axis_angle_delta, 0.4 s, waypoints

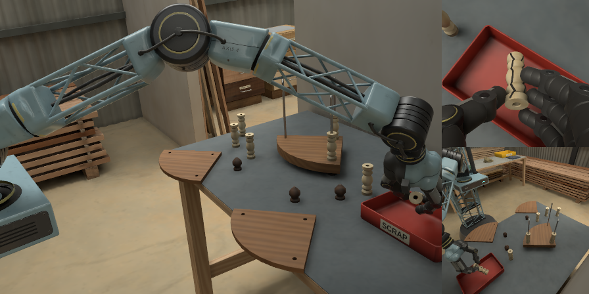R 905 -459 109, 49 21 -84, 39 -92 0, 24, tips 0 -23 176, 30 15 177, 0 24 179, -30 16 177. Base. Camera 32 -1014 684, 49 78 -39, 82 -57 -10

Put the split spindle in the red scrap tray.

position: 0.0 -0.4 -4.3; rotation: 0.38 -0.85 -0.38 0.1; gripper: 0.9; thumb: 0.0 0.5 -0.1; index: 0.0 -0.1 0.0; middle: 0.0 -0.8 -0.2; ring: 0.0 0.0 0.0
base: 0.0 0.0 0.0
